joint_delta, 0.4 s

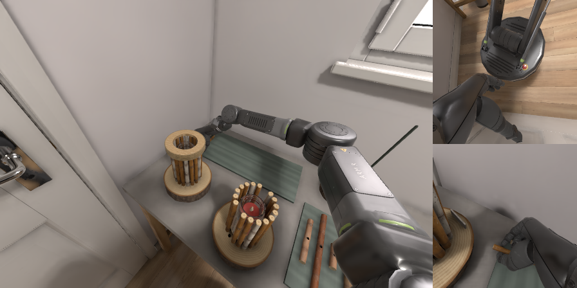R joints 96 44 -96 71 117 -48 -13, 627 -194 805, -18 27 -95, 83 56 0, 6, tips 15 32 124, 15 62 126, 6 44 73, -10 40 65, -21 39 59. L joints 12 62 -42 138 51 -85 -54, 220 262 639, 16 45 -88, 38 79 48, 96, tips 15 12 123, 21 -106 124, 4 -106 125, -13 -107 122, -28 -104 102. Torso joints 180. Base. Head -24 32. Camera 159 -37 1270, 67 -35 -65, -40 -91 7

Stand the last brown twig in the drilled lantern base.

R498502494524485516523501t500499500i500500500m500500500r500500500l500500500 B500500500
